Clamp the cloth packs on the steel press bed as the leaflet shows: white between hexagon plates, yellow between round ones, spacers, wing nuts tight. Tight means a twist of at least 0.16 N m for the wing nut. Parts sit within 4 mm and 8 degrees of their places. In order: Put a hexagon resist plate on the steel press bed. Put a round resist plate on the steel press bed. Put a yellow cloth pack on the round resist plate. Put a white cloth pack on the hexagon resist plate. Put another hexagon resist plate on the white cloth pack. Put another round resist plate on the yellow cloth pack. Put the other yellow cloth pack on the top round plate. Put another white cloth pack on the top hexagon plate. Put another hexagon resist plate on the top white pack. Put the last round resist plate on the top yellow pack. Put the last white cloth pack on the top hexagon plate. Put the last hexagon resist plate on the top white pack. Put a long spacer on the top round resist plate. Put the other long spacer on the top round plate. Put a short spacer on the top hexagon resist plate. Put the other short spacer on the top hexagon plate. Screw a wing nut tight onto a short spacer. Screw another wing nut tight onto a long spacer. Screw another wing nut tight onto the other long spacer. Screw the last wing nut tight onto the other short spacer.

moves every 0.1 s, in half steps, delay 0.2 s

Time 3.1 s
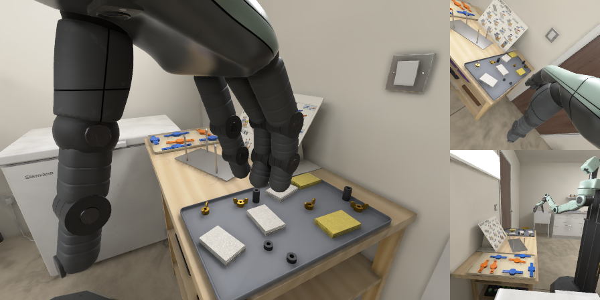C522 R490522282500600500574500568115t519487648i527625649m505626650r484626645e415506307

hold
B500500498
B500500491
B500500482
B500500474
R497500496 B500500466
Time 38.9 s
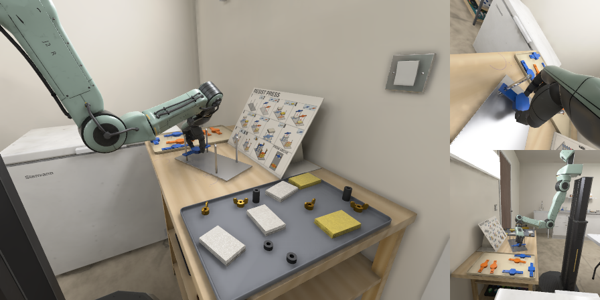C522 R467580459513598516426499567025t519525648i519586650m508554575r487552568e418537381

R500508500
hold
hold
Rt502514498i502487498
Rt499500500i500499500
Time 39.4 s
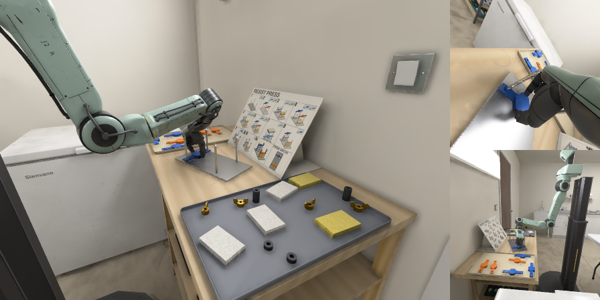C522 R467586459514598516426500567025t519525648i519586650m508554575r487552568e418538381

R500498500t500499500i500501500
hold
Rt500500499
Rt500499500i500501500
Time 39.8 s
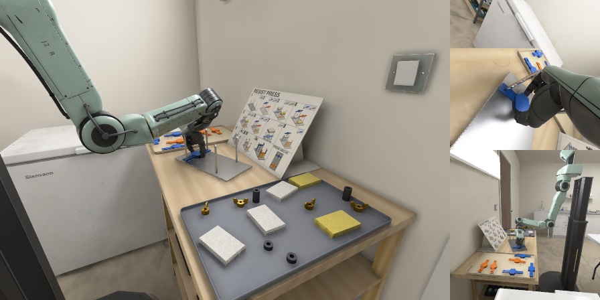C522 R467586459514598516426500567029t519523649i519588650m508554575r487552568e418538381

Rt500495500i500504500m500500501r500500501
Rt500491500i500509500m500499506r500498505
Rm500498509r500497508
R500476498t500496500i500504500m500498509r500497508
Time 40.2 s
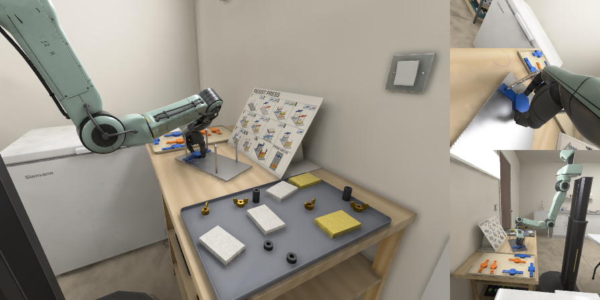C522 R467586459514598516426499567031t519522648i519590650m508554576r487552568e418538381

R500440500m500500507r500499506
R499406504500506500500m500501505r500500504
R500386512498512502500
R500394539497530504500r500500502
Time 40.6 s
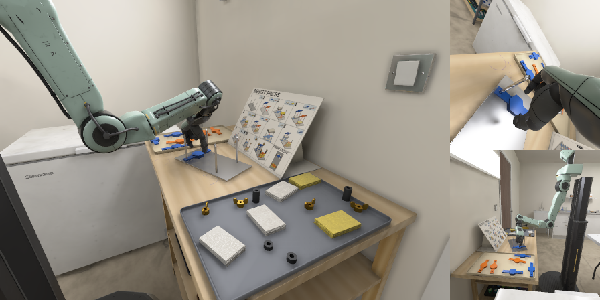C522 R467579459514598516426499567041t519514648i519597650m508552586r487548577e418538381

R501422574495550505500
R500450598494562507500m500500501
R499476614496566507500
R500496622498566508500
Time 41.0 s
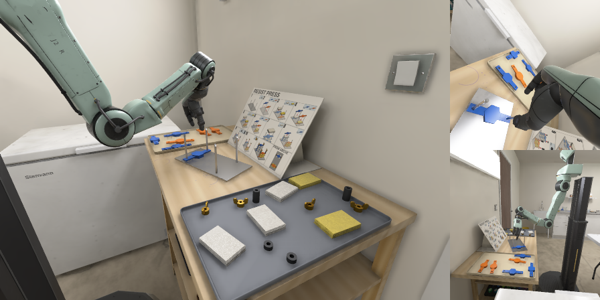C522 R467558468515598510443500582041t519514648i519597650m508553589r487549580e422536387

R502504621501566506500
R503506617503566505500
R501508615503562505500
R500508610505560505500
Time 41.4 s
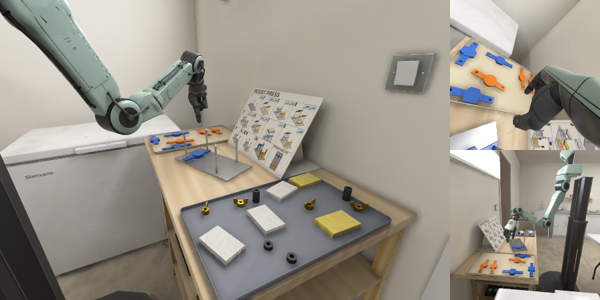C522 R467555493511599499490502600041t519515648i519597650m508553590r487549580e422532400

R501508606505558503500
R502510600505554503500
R501510596505554503500
R501510584504548501500
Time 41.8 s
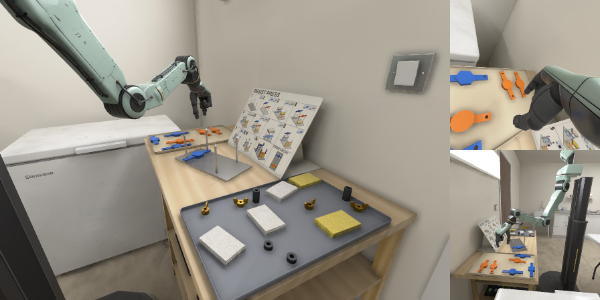C522 R467557520505600496541501591041t519515648i519597650m508553590r487549580e422525415

R502510570504540501500
R502512562504536501500
R499514553504532499500
R499526535504528499500
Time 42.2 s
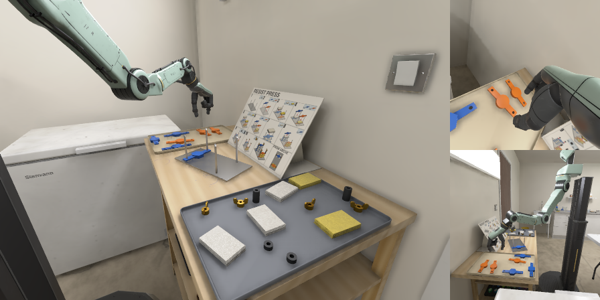C522 R467559536501600497567502574041t519515648i519597650m508553590r487549580e421513431

R498532518504522501500
R501522506502512500500
R500506500502504498500
hold
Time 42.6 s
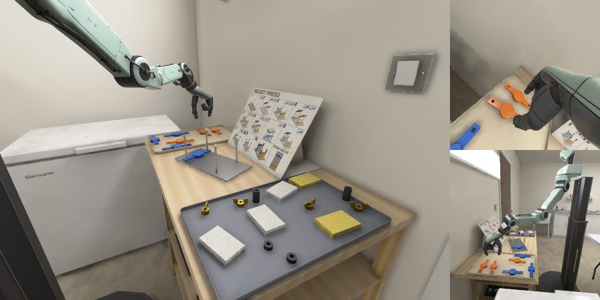C522 R466565544499600499582501557041t519515648i519597650m508553590r487549580e420504441

hold
R500504500
R500516500e500512500
R500530500e500528500
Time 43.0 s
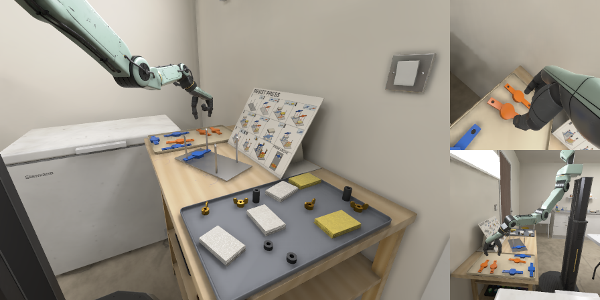C522 R466565544500600500582500557041t519515648i519597650m508553590r487549580e420504441

R500540498e500538500
R502540500e500538500
R500530500e500538500
R500514500e500522500
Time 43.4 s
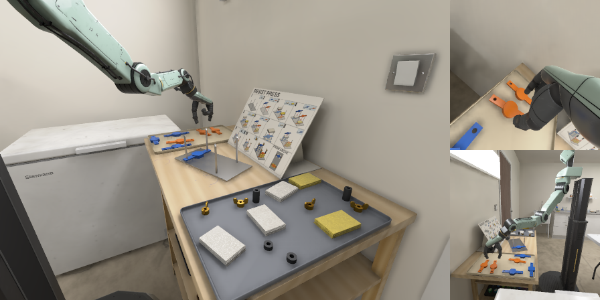C522 R466572544500600500582500557041t519515648i519597650m508553590r487549580e420509441

Re500506500
hold
hold
hold
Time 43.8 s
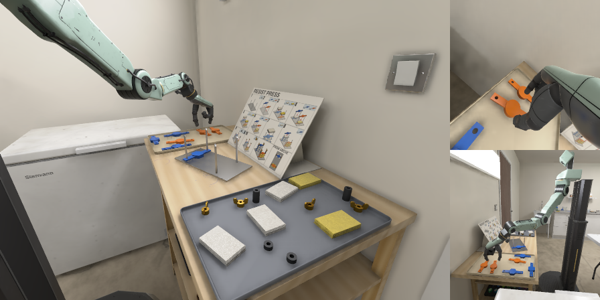C522 R467575544500600500582500557041t519515648i519597650m508553590r487549580e420514441

R500508500
R500514500
hold
R500502500
hold
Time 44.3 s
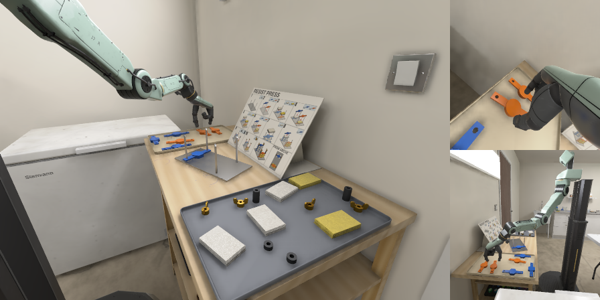C522 R467577544500600500582500557041t519515648i519597650m508553590r487549580e420514441

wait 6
R496516499
R492530500
R492530500
R494524501
